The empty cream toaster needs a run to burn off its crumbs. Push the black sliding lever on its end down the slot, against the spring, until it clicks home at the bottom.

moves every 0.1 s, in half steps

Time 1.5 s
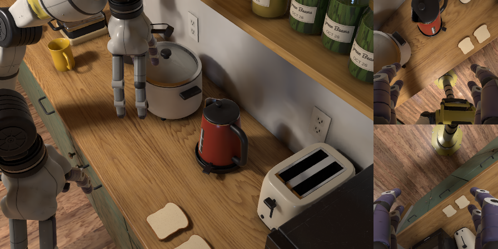C546 R424696368500600500509500600202t529383735i529616735m471616735r471384735e326657321 L459689483500600500491500400202t529617735i529383735m471383734r471617735e364663523

hold
Lt500488505i500507503m500507503r500493503
Lt500441516i500522509m500522509r500478509
Lt500391511i500572516m500572516r500428516
Lt500358484i500587512m500587512r500413512
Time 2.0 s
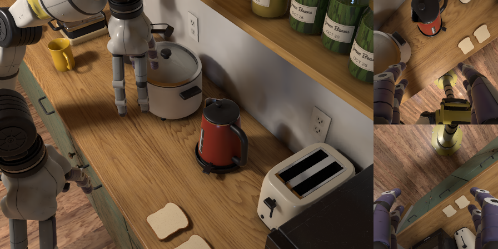C546 R424696368500600500509500600202t529383735i529616735m471616735r471384735e326657321 L459689483500600500491500400126t529559751i529408744m471408744r471592744e364663523

Lt500380462i500582503m500582503r500418503
Lt500432467i500544498m500544498r500456498
Li500514499m500511499r500489499
Lt498472481i500526496m500499499r500501499
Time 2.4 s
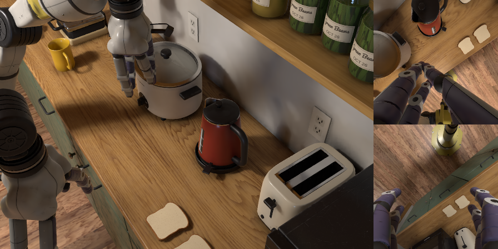C546 R424696368500600500509500600202t529383735i529616735m471616735r471384735e326657321 L459689483500600500491500400000t529470734i529453752m471483749r471517749e364663523

Lt492488490i500543481m500512486r500488486
Lt481512499i500537456m500509459r500491459
Lt475532502i500530432m500504435r500496435
Lt479531503i500524435m500493439r500507439
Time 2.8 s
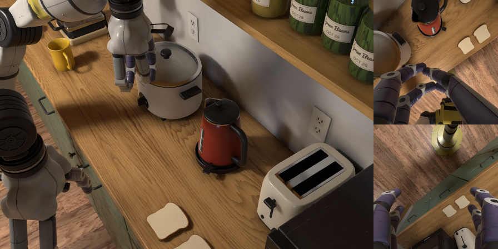C546 R424696368500600500509500600202t529383735i529616735m471616735r471384735e326657321 L459689483500600500491500400000t511481732i529473721m471490713r471510713e364663523

Lt493515500i500509454m500495466r500505466
Lt495508499i500494485m500497489r500503489
Lt496504500i500497494m500496495r500504494
Lt497503500i500499498m500497495r500503495
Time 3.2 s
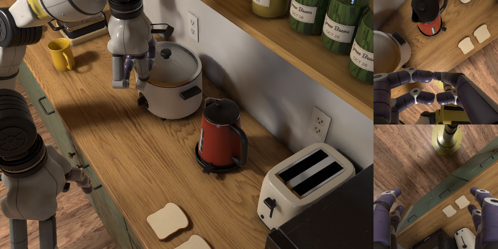C546 R424696368500600500509500600202t529383735i529616735m471616735r471384735e326657321 L459689483500600500491500400000t501502733i529480676m471484677r471516677e364663523

L507504493501500496500t499500500i500501498
L520512479500500490500t500499500e500500512
L533522463499500484500t500499501e503502527
L545530451498498477500e506506536
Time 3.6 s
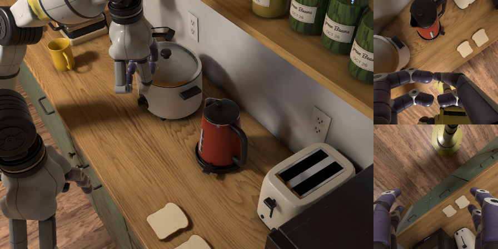C546 R424696368500600500509500600202t529383735i529616735m471616735r471384735e326657321 L463692479506600500491501400000t500501734i529481674m471482673r471518674e364663525

L555536441497498471500i500501500e511508542
L563538432496500467500t500499501i500501499e517514544
L563538430496500467500e516514539
L563538432496500467500e516516535
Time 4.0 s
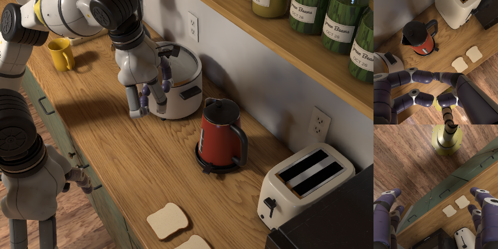C546 R424696368500600500509500600202t529383735i529616735m471616735r471384735e326657321 L477700465527596500493502400000t500500735i529482673m471482673r471518674e369666531

L563538432494500464500e509508528
L565540430494500464500e501502518
L565544428494500464500e497498508
L565544428494500464500
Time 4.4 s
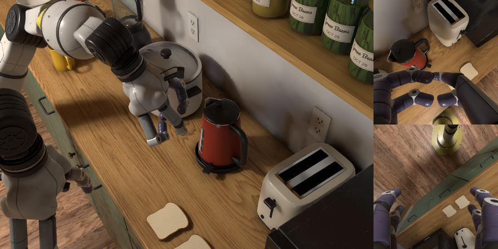C546 R424696368500600500509500600202t529383735i529616735m471616735r471384735e326657321 L491708451548588499495502400000t500500735i529482673m471482673r471518674e371668530

L565544432494500464500e510510502
L565542432496502465500e518516501
L565542430496502463500e516512489
L563542428496502463500e509506473
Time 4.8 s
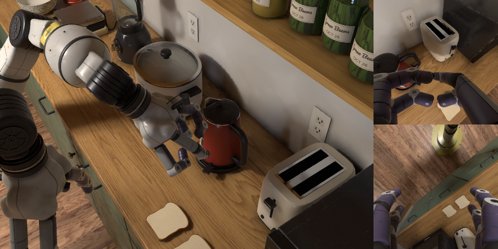C546 R424696368500600500509500600202t529383735i529616735m471616735r471384735e326657321 L507716436567574499496502400000t500500735i529482673m471482673r471518674e374671526

L563544428496500465500e519518471
L565546430496500465500e530528467
L564544436496502467500e525526462
L555540439495502469500e529534464
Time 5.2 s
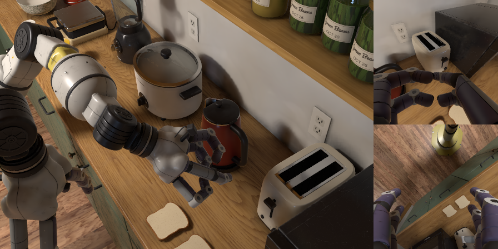C546 R424696368500600500509500600202t529383735i529616735m471616735r471384735e326657321 L521725421582557498497501400000t500500735i529482673m471482673r471518674e380676516

L546530447497502471500e529534471
L539528460498502477500
L527516472499502484500
L515510482500502488500e514516490
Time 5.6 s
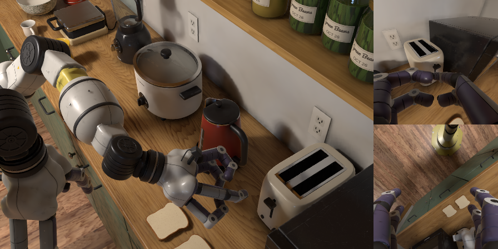C546 R424696368500600500509500600202t529383735i529616735m471616735r471384735e326657321 L530730412590544498497500400000t500500735i529482673m471482673r471518674e385682509

L510506492499500492500e517518505
Le518518511
L504502501
hold
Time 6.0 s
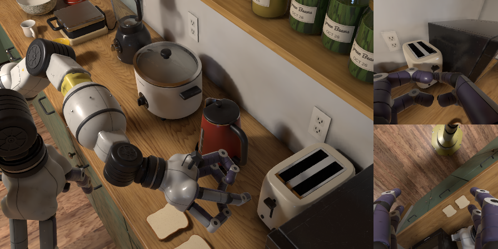C546 R424696368500600500509500600202t529383735i529616735m471616735r471384735e326657321 L531730411591541498498500400000t500500735i529482673m471482673r471518674e388685510

hold
hold
hold
L510498500500500498500
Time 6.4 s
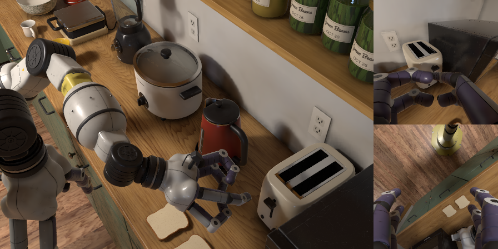C546 R424696368500600500509500600202t529383735i529616735m471616735r471384735e326657321 L531731411591541498497500400000t500500735i529482673m471482673r471518674e388685510

L521498498499500494500
L531502497500500490500
L537502498500502488500
L539500499498502486500
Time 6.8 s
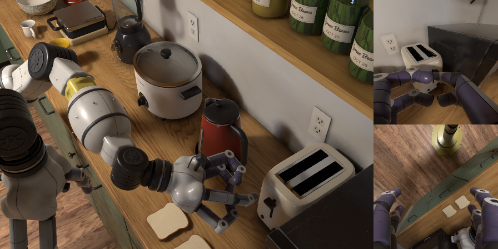C546 R424696368500600500509500600202t529383735i529616735m471616735r471384735e326657321 L537730410593535497497500400000t500500735i529482673m471482673r471518674e390688508

L537500498498500486500e521528498
L531510497500500488500e530540503
L529516499500500490500
L518522501499502492500
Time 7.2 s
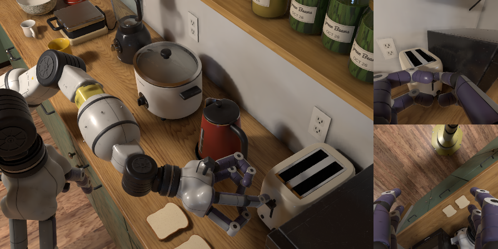C546 R424696368500600500509500600202t529383735i529616735m471616735r471384735e326657321 L545732410596528498497500400000t500500735i529482673m471482673r471518674e395695507

L504524499499502494500
L498532500
L500538500
L500544500
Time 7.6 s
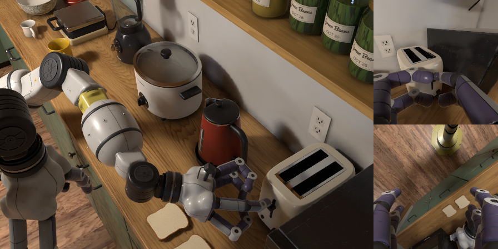C546 R424696368500600500509500600202t529383735i529616735m471616735r471384735e326657321 L545738410597526497496500400000t500499735i529482673m471482673r471518674e396697508

L500542500t500501499
L500544500
L502546500
L500544500t499500500
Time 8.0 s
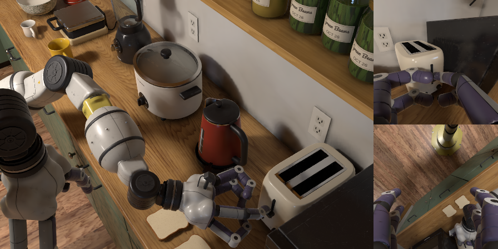C546 R424696368500600500509500600202t529383735i529616735m471616735r471384735e326657321 L545747410597525497496500400000t501500734i529482673m471482673r471518674e399701508

L500536500e505508495
L500530500t498500500
L500522500t499500500
L500514500
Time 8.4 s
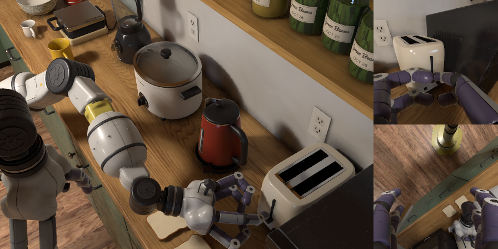C546 R424696368500600500509500600202t529383735i529616735m471616735r471384735e326657321 L545753410597525496496500400000t500500735i529482673m471482673r471518674e400702507

hold
hold
hold
L494486501
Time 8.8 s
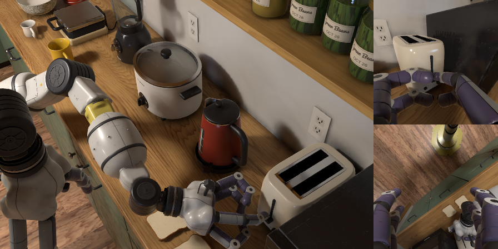C546 R424696368500600500509500600202t529383735i529616735m471616735r471384735e326657321 L545753410597525497496500400000t500500735i529482673m471482673r471518674e400703507

L486464502
L467436500
L453420500e467448515
L441422500t501500500e461442516
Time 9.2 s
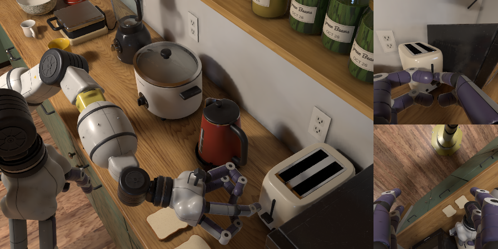C546 R424696368500600500509500600202t529383735i529616735m471616735r471384735e326657321 L537740410597525496496500400000t500500735i529482673m471482673r471518674e395695510

L435426501
L433430503
L433432503
L441446500
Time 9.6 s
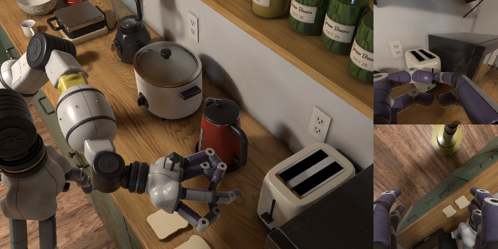C546 R424696368500600500509500600202t529383735i529616735m471616735r471384735e326657321 L522725411597525496496500400000t500500735i529482673m471482673r471518674e387684516

L453460500
L477480502
hold
hold
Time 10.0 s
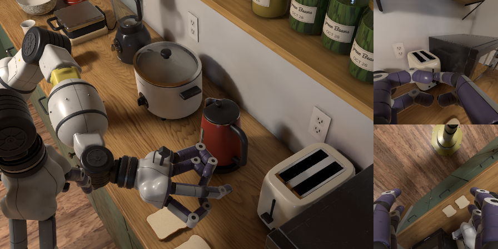C546 R424696368500600500509500600202t529383735i529616735m471616735r471384735e326657321 L518721411597526496496500400000t500500735i529482673m471482673r471518674e384680518

L500502498
hold
hold
Lt501506503i500499507m500499506r500501506
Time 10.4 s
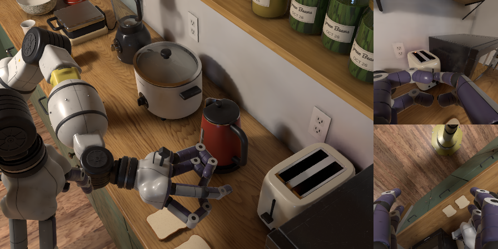C546 R424696368500600500509500600202t529383735i529616735m471616735r471384735e326657321 L518721411597526497497500400000t500500735i529482673m471482674r471518674e384680517

Lt507532510i500486533m500485533r500515533
Lt514570511i500448558m500448558r500552558
Lt521593501i500422553m500422553r500578553
Lt519573494i500425528m500425527r500575527
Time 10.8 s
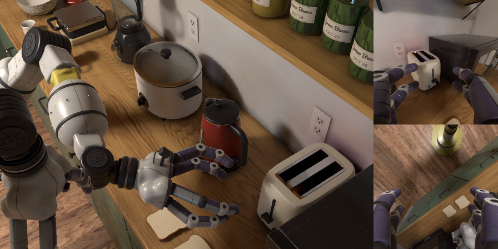C546 R424696368500600500509500600202t529383735i529616735m471616735r471384735e326657321 L518721411597526497496500400139t518584745i529419736m471419736r471581736e384680517

Li500456505
Lt508522492i500478498m500478498r500522498
Li500488498m500488498r500512498
Lt503510496
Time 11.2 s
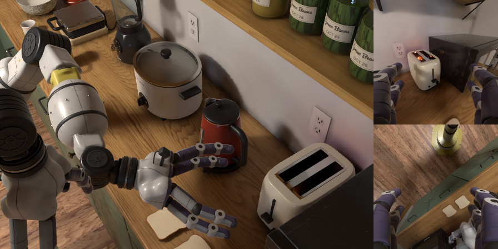C546 R424696368500600500509500600202t529383735i529616735m471616735r471384735e326657321 L518721411597526497496500400202t529616735i529384735m471385735r471615735e384680517

Li500497499
Lt500501500
Lt500499500
hold
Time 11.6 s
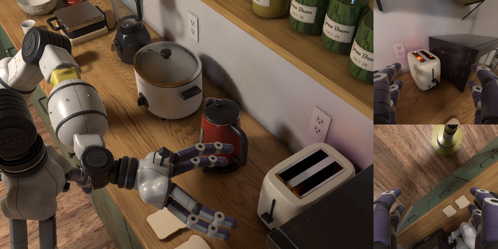C546 R424696368500600500509500600202t529383735i529616735m471616735r471384735e326657321 L518721411597526497497500400202t530617734i529383735m471383735r471617735e384680517

hold
hold
hold
hold
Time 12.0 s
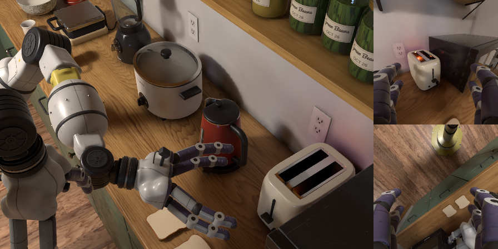C546 R424696368500600500509500600202t529383735i529616735m471616735r471384735e326657321 L518721411597526497497500400202t530617734i529383735m471383735r471617735e384680517

done
